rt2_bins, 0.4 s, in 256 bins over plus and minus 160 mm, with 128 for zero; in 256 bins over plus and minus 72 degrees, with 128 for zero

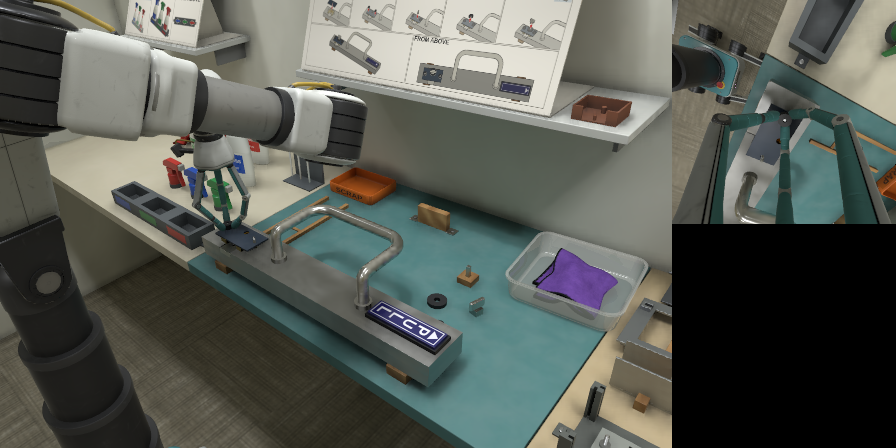R 406 97 89, 0 0 -100, 100 -9 0, 14, tips 0 -13 198, 13 7 199, -10 8 198. Base. Camera -146 -763 672, 61 59 -52, 66 -75 -8

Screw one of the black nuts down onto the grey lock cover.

0 128 128 128 128 128 109 220 129 127 129 128 129 128 128 128 128 128 128 128
